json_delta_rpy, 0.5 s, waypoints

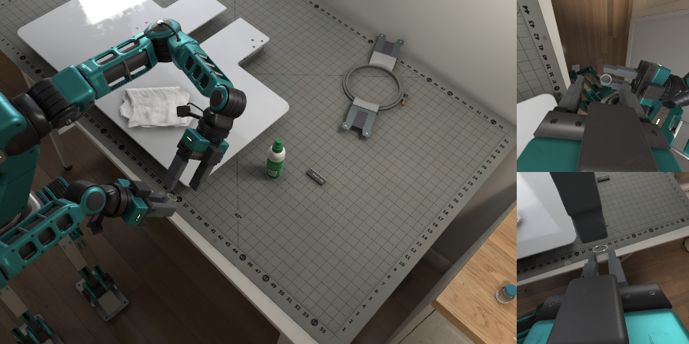R 366 275 160, 23 69 -69, 97 -16 17, 22. L 367 327 200, 7 -69 -72, -21 -72 67, 66. Camera 869 -33 1214, -34 42 -84, 70 71 7

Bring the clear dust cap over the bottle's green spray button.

{"right": {"position": {"x": 5.3, "y": 3.9, "z": 13.0}, "rotation": {"roll": 2.6, "pitch": 11.2, "yaw": -3.9}, "grip": 0.00}, "left": {"position": {"x": 3.2, "y": 47.2, "z": 9.1}, "rotation": {"roll": 9.2, "pitch": -6.0, "yaw": 17.1}, "grip": 0.85}}
